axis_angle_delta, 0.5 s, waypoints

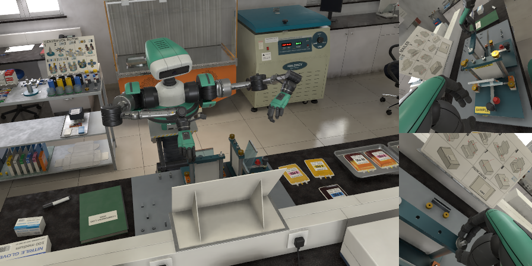R 482 25 218, 2 -1 -100, 100 0 2, 18, tips 15 28 124, 24 62 126, 6 60 125, -10 42 59, -22 41 54. L 386 483 314, 0 0 -100, -50 86 0, 24, tips 15 -27 124, 23 -66 126, 7 -67 125, -10 -40 66, -22 -39 59. Base. Camera 1816 -171 1187, -84 15 -52, 21 98 -4

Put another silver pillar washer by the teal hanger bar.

right position: 0.0 0.0 -0.2; rotation: 0.15 0.89 -0.43 0.1; gripper: 2.7; thumb: 0.0 -0.5 0.0; index: 0.0 0.6 0.0; middle: 0.0 0.7 0.0; ring: 0.0 0.0 0.0; little: 0.0 0.0 0.0
left position: 0.0 0.0 0.0; gripper: 2.4; thumb: 0.0 0.0 0.0; index: 0.0 0.0 0.0; middle: 0.0 0.0 0.0; ring: 0.0 0.0 0.0; little: 0.0 0.0 -0.1
base: 0.0 0.0 0.0
